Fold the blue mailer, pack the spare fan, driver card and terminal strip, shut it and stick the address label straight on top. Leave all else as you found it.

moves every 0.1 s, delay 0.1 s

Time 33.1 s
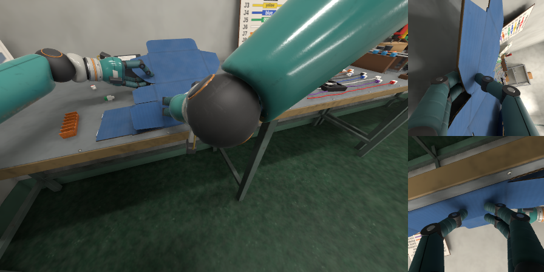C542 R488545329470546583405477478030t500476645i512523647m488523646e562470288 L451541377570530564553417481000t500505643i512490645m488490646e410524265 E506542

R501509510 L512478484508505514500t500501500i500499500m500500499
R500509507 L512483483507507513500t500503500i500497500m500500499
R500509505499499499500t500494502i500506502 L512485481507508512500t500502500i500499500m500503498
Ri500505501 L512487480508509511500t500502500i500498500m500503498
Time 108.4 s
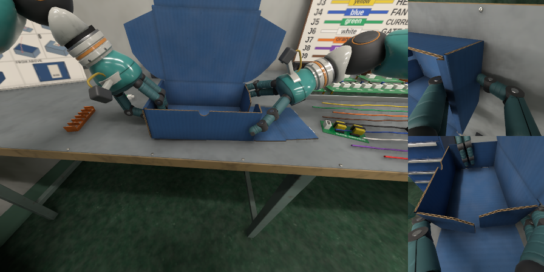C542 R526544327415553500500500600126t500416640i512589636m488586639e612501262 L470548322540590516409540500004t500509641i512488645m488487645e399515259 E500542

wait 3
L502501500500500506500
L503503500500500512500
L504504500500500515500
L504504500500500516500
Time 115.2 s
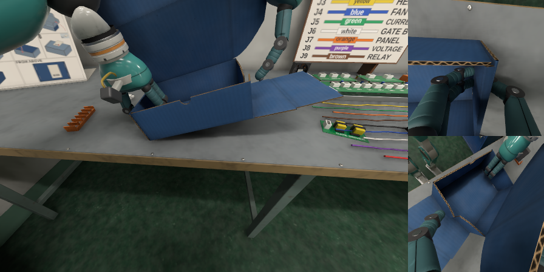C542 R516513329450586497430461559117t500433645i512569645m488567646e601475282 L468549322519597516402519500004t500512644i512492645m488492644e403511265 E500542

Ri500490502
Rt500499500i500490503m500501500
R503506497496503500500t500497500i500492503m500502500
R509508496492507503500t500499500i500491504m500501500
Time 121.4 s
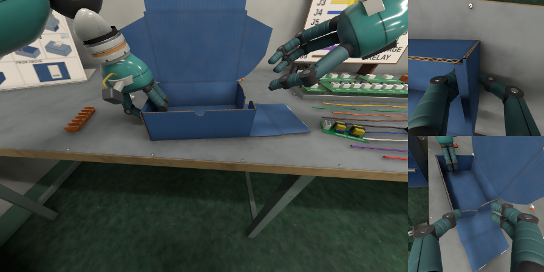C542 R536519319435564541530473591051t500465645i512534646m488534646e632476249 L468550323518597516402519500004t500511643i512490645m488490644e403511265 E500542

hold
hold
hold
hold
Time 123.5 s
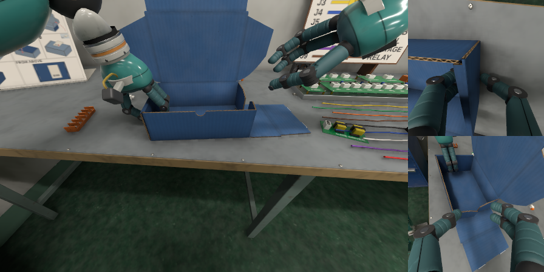C542 R536519320435564540530473591052t500465645i512534646m488534646e632476249 L469550323519597516402519500015t500516644i512484646m488485645e403511265 E500542

Lt500506502i500494501m500494502
L500499500
Lt500503501m500496501
Lt500502500
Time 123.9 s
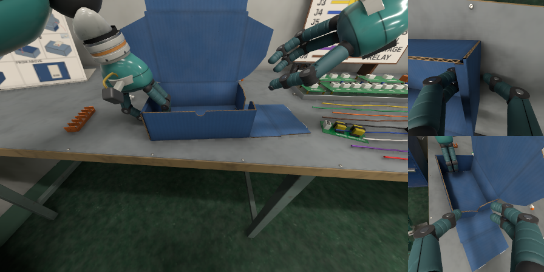C542 R536519320435564540530473591052t500465645i512534646m488534646e632476249 L469550323519597516402519500025t500522645i512479646m488480646e403511265 E500542

hold
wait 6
R509502500508491497500 L500482500499497499500t500501500i500498500m500499500
R518504501515482495500 L500464500499495498500
R522504501518478494500 L502458499500496500500
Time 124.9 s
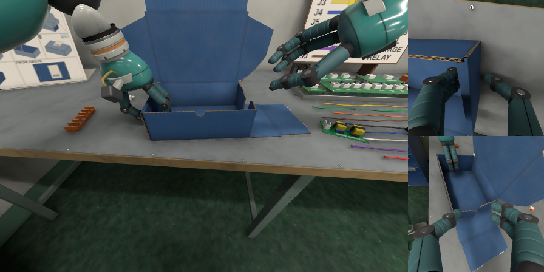C542 R538520320433563539521465591052t500465645i512534646m488534646e633474246 L469544323519597516402520497029t500523645i512478647m488478646e403509267 E500542

R522505501518477494500 L504463497499497503500e500475519
R522505501518477494500 L509471496498487503500e500469521
R522505501519477494500 L514481493496474501500e503470519
R522504501520476494500 L518490491495466499500e507474517
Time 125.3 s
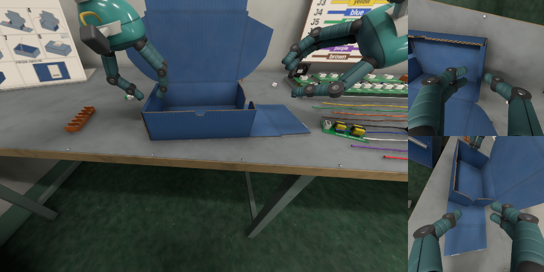C542 R546521320427560533492444583052t500465645i512534646m488534646e635476242 L470531322515597517402518487030t500524645i512477647m488477646e403500273 E500542

R522505500519476493500 L519495490494464498500e510476517
R521506501519476493500 L520497490494464498500e514482516
R521507501519477494500 L520497490495464499500e516481515
R521512501516481495500 L520497490495464499500e517481515
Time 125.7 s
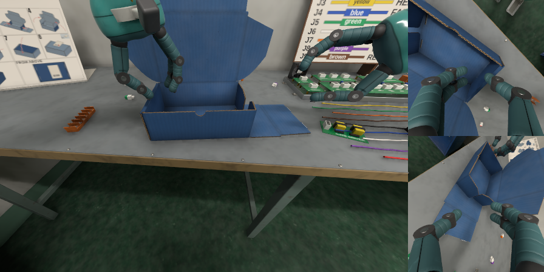C542 R556523320423559524461426555052t500465645i512534646m488534646e634482240 L478528317508598516422516439030t500524645i512477647m488477646e407490281 E500542

R521520500511486496500 L520496490495463499500e518481514
R521531500506492497500 L520498489494463499500e519485512
R520536501 L520496490495464498500e519486510
R513529500 L517502490496468499500e516493507
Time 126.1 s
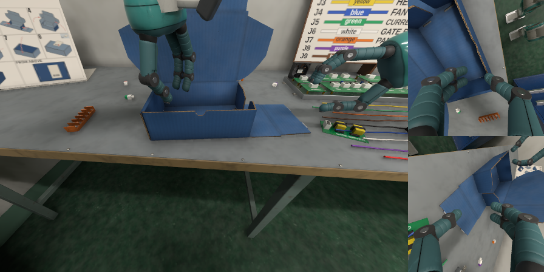C542 R565532321421559517447421532052t500465645i512534646m488534646e633488239 L487526313502599511466511407030t500524645i512477647m488477646e415482287 E500542

R505512500 L514508490496472499500t500499500i500502500m500501500e513494505
L509513492497482499500t500497499m500502499e507498502
L504517495t500499500m500501500
L501519497t500497499i500502499m500502499
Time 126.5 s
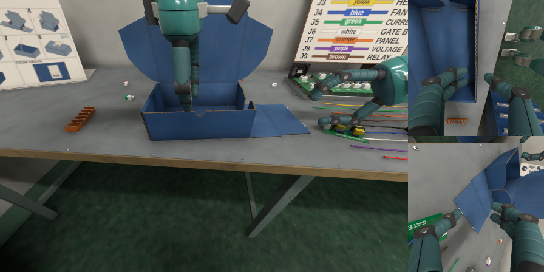C542 R568539321422560517447421531052t500465645i512534646m488534646e632492239 L493529309500600506505506400028t500523645i512478647m488478646e421480289 E500542

R500500500 L501517499t500490497i500508498m500508498
L500516500t500496500i500504500m500504500
L500515501t500498501i500503501m500503501
L500510501t500503502i500498501m500499501
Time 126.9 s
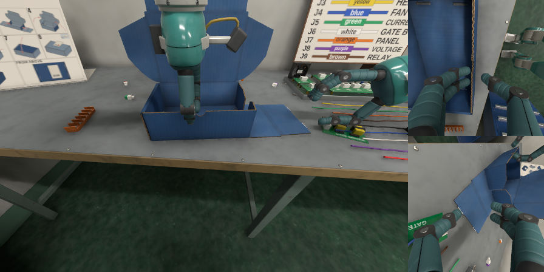C542 R568539321422560518447421531052t500465645i512534646m488534646e632492239 L494537308500600505505505400016t500516643i512483645m488483645e421484288 E500542

Lt500493498i500506498m500505499
Lt500500501i500501500m500501500
Lt500496499i500504499m500503499
Lt500491497i500508498m500507498
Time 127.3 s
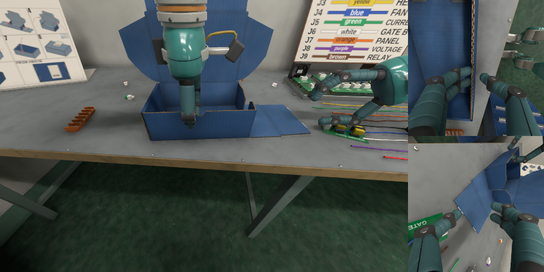C542 R568539321422560518447421531052t500465645i512534646m488534646e632492239 L494539308500600505505505400013t500515644i512485646m488485646e421485288 E500542

Lt500502501i500499501m500499501
hold
Li500495502m500496502
Lt500503501i500498501
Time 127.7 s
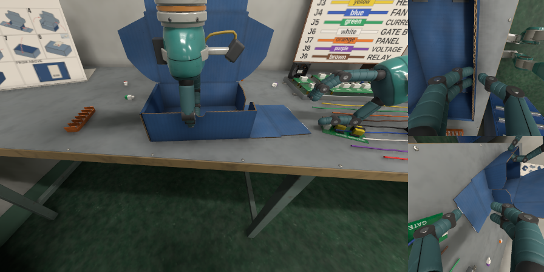C542 R568539321422560518447421531052t500465645i512534646m488534646e632492239 L494539308500600505505505400011t500514645i512486646m488486646e421485288 E500542

Li500499500
Lt500497500i500503500m500502500
Lt500495500i500506500m500505500
Lt500495500
Lt500495500i500506500m500505500
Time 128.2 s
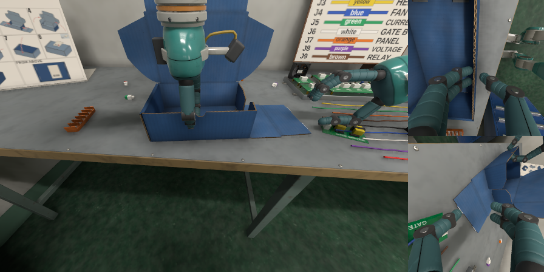C542 R568539321422560518447421531052t500465645i512534646m488534646e632492239 L494539308500600505505505400010t500514646i512487647m488487647e421485288 E500542

Lt500495500i500506500m500505500
Lt500495500i500501500m500505500
Lt500495500m500505500
L500494502497500500500t500497498i500505498m500503499
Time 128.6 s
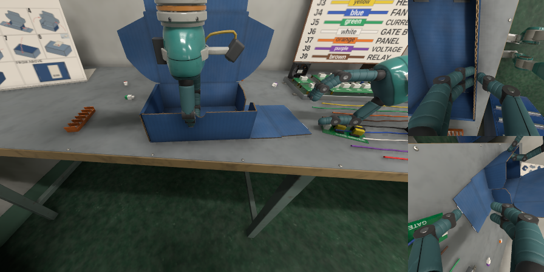C542 R568539321422560518447421531052t500465645i512534646m488534646e632492239 L494539308500600505505505400001t500509646i512491647m488491647e421485288 E500542

L500486506493499500500t500487493i500514494m500510495
L500481510492499499500t500478486i500520490m500518490
L500482511491500499500t500475484i500521489m500520489
L500482512491500500500t500475485
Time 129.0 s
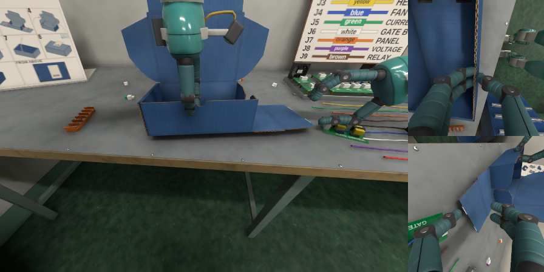C542 R568539321422560518447421531052t500465645i512534646m488534646e632492239 L493533311501600496506496400000t500507645i512493646m488493646e422483289 E500542

L500483512492500500500
L500489509495500500500t500476486
hold
hold
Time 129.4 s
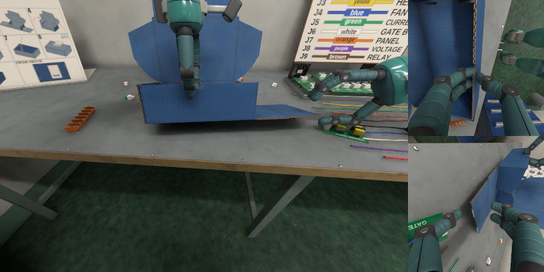C542 R568539321422560518447421531052t500465645i512534646m488534646e632492239 L493528315501599486506486401000t500507644i512493646m488493646e426479290 E500542

L500499500
hold
hold
hold
R488504501500499500500
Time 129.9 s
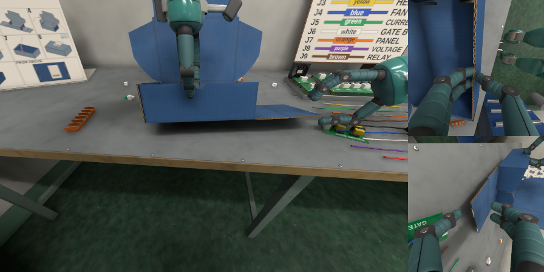C542 R568539321422560518447421531052t500465645i512534646m488534646e632492239 L493527315501599486506486401000t500507644i512493646m488493646e426479290 E500542

R476509501
R470511503
R473510504 L500501499
R483506503 L500506494503500500500
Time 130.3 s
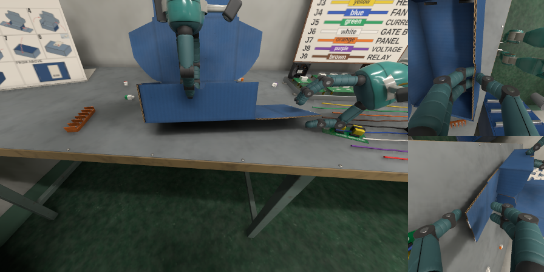C542 R560542321422560517447421531052t500465645i512534646m488534646e629495241 L493527315501599486506486401000t500507644i512493646m488493646e426479290 E500542

L501512490506500500500
R499498498 L501514488507500500500
R500496497 L502514488507500500500
R500494497 L501514489507500501500
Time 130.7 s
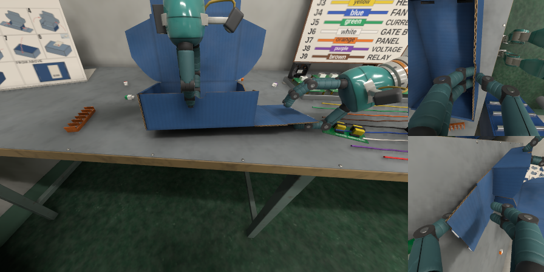C542 R556543322422560517447421531052t500465645i512534646m488534646e628497243 L494532312501600493506493400000t500507644i512493646m488493646e424481289 E500542

R499494497 L501515491507500501500
L501514493505500500500
R500499499 L500513495
L500508498501500500500
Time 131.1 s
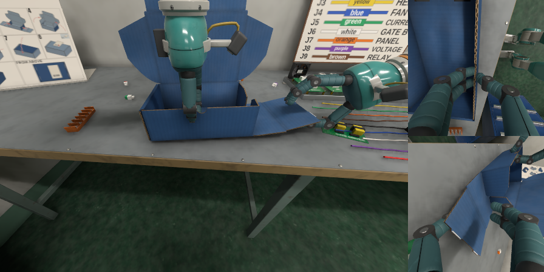C542 R555541321422560517447421531052t500465645i512534646m488534646e629496242 L494538308500600503506503400000t500507644i512493646m488493646e422485288 E500542

hold
hold
R494488500500499498500
R487475500500499496500
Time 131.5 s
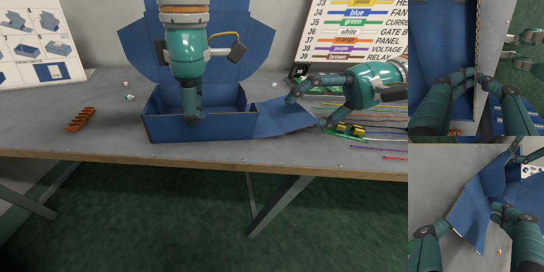C542 R556541321422560517447421531052t500465645i512534646m488534646e629496242 L494539307500600504506504400000t500507645i512493646m488493646e422486288 E500542

R482470500500500495500
R479472499500500496500
R476474499500500496500t500502500
R473476499500500496500
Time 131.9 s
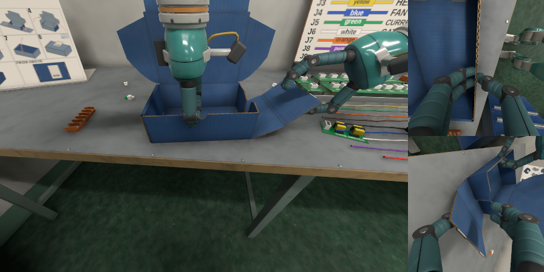C542 R549530320425565517441425530053t500463645i512534646m488534646e630489246 L494540307500600504506504400000t500507645i512493646m488493646e422486288 E500542

R470480499t500503500
R468483499e492494517
R469487499
R470491499t500502500
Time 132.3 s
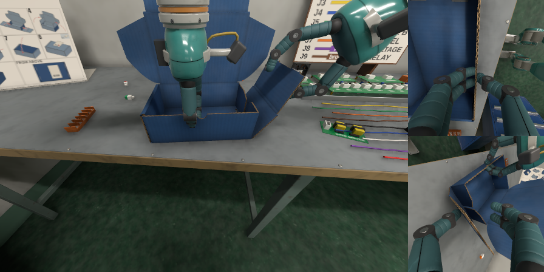C542 R537522319428567517439427530052t500465646i512534646m488534646e627485253 L494540307500600504506504400000t500507645i512493646m488493646e422486288 E500542

R473496499
R476499499
R480502499
R482505499
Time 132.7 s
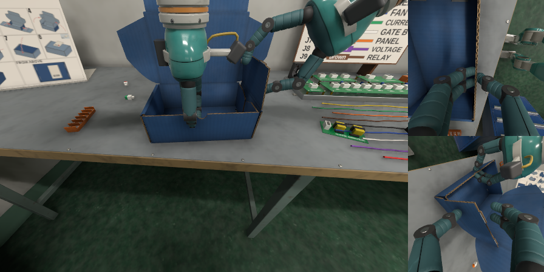C542 R525519319428567517439427530051t500465646i512534646m488534646e623486259 L494540307500600504506504400000t500507645i512493646m488493646e422486288 E500542

R483508499
R484509499
R490506499
hold
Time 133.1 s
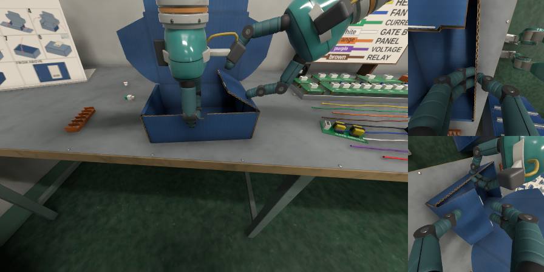C542 R518522318428567517439427530050t500467645i512534646m488534646e618489263 L494540307500600504506504400000t500507645i512493646m488493646e422486288 E500542

hold
Rt500499500
R500502500500500500500t500498500
hold
Rt500497500
Rt500496501
hold
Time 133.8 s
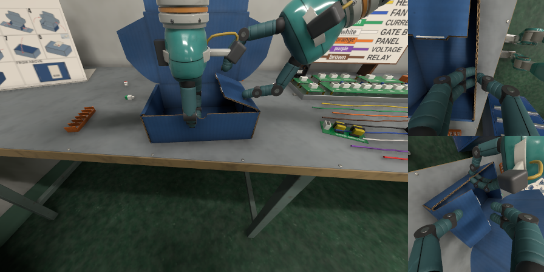C542 R517522318428567517439427530049t500467645i512534646m488534646e618489263 L494540307500600504506504400000t500507645i512493646m488493646e422486288 E500542

Rt500495501
hold
R501501500501499500500
R506500500506496499500
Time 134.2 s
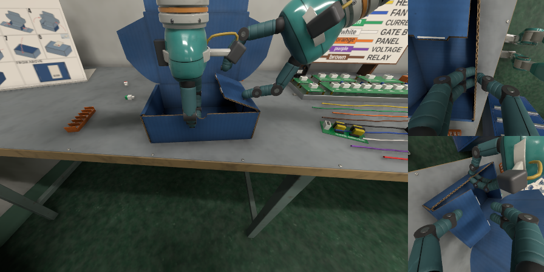C542 R517522318428567517439427530050t500467645i512534646m488534646e618489263 L494540307500600504506504400000t500507645i512493646m488493646e422486288 E500542

R512498501511492499500t500496501i500499500
R514496503513490499500t500496501
R515496503513490499500 Li500520490m500520489
R520496503512491499500
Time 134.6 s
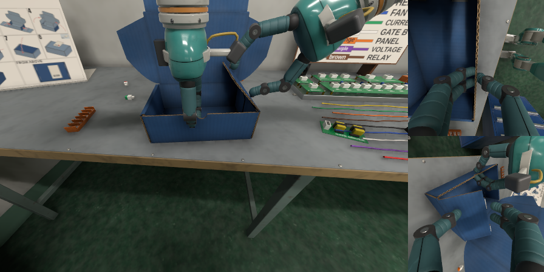C542 R522521319427566518435425511053t500464646i512534646m488534646e621488260 L494540308500600504506504400000t500507645i512493646m488493646e422486288 E500542

R525496503511492499500
R533498503506495500500
R540500503502498501500t500501499m500499500
R545502503500500502500t500506499i500497500m500497500
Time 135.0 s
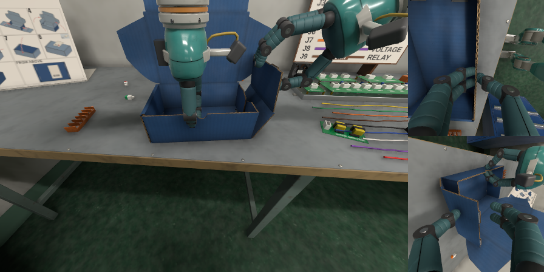C542 R534519320426564519434425495054t500462646i512533646m488534646e626487254 L494540307500600504506504400000t500507645i512493646m488494646e422486288 E500542

R547505503500500503500t500502499i500501500m500501500e514496477
R546509503500500504500t500501500e511500479
R544514503499500505500t500498500i500503500e507505482 Le500497501
R540518502499500505500
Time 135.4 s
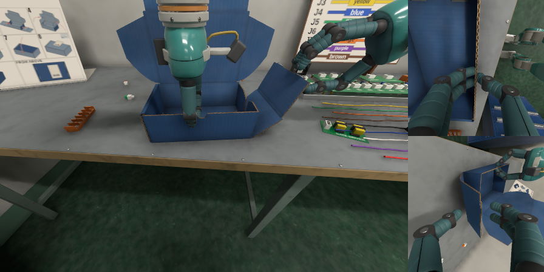C542 R554522321422560519438422496051t500465645i512533646m488534646e632485244 L494539307500600504506504400000t500507645i512493646m488493646e422486288 E500542

R535523502500500504500t500498500i500502500m500502500
R524528501500500503500
R514529500500500503500
R506519500
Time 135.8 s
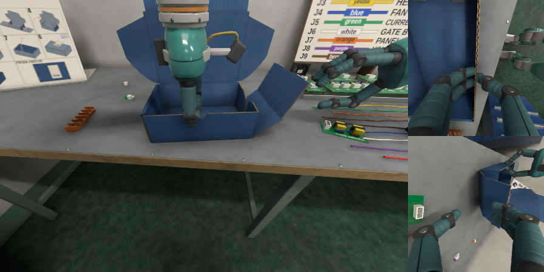C542 R566532322419555519443418496055t500463645i512535646m488535646e632491239 L494539308500600504506504400000t500507645i512493646m488494646e422485288 E500542

hold
hold
hold
hold
hold
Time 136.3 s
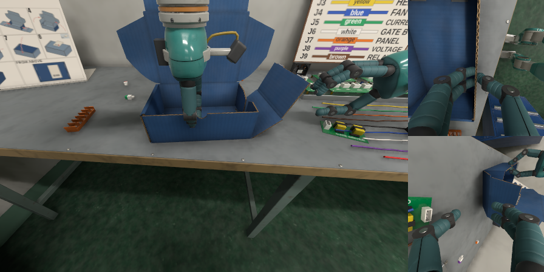C542 R567535322418554519444417496055t500463645i512535646m488536646e631494238 L494539308500600504506504400000t500507645i512493646m488494646e422485288 E500542

hold
R485502498t500499500i500501500m500501500
R470503496
R465500496499500499500e498500506
R467495497500500498500e498495509
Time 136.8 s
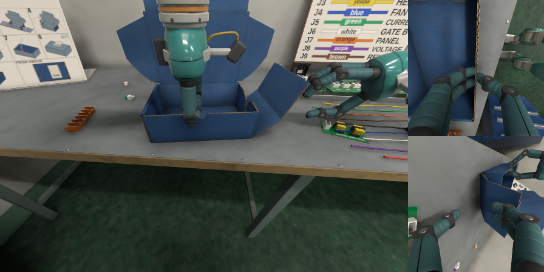C542 R559536321418555519444417496056t500463645i512536646m488536646e630495239 L494539308500600504506504400000t500507645i512493646m488494646e422485288 E500542

R469491499500500496500
R470487500500499495500
R469488500500499493500
R468490501500499491500
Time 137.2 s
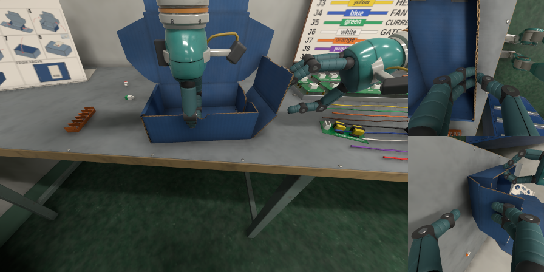C542 R546532321422560518439421496057t500462645i512536646m488536646e629493244 L494540308500600504506504400000t500507645i512493646m488494646e422485288 E500542

R468493501500500490500i500501500
R468497501500500488500
R471503501501499484500
R476508502501499480500t500501500i500500501
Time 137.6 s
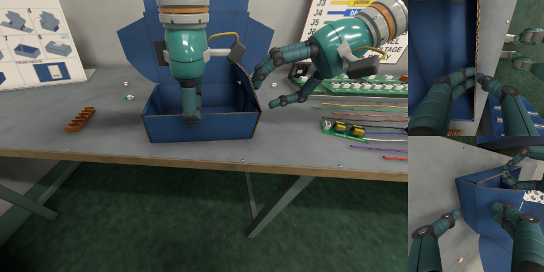C542 R532530321433572518426433495057t500462645i512536646m488536646e625488255 L494540308500600504506504400000t500507645i512493646m488494646e422485288 E500542

R482514502501500482500m500499500
R486518501500500487500t500503500i500498501m500497501
R489519500498499491500t500505500i500496500m500496500
R492516501498499493500t500508499i500493499m500494500
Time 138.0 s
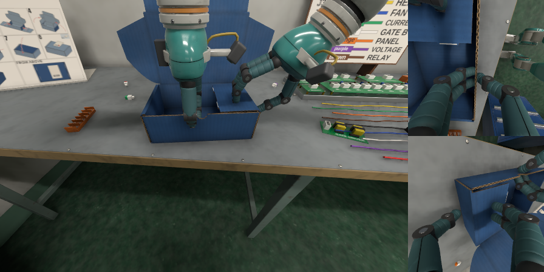C542 R525536321451585518413451494054t500464645i512536647m488535646e616487266 L494540308500600504506504400000t500507645i512493646m488494646e422485288 E500542

R495513501499499491500t500504499i500496499m500497499
R497510500500499488500t500505499i500494499m500496499
R498507500501500487500t500504500i500495500m500496500
R499506500501500486500
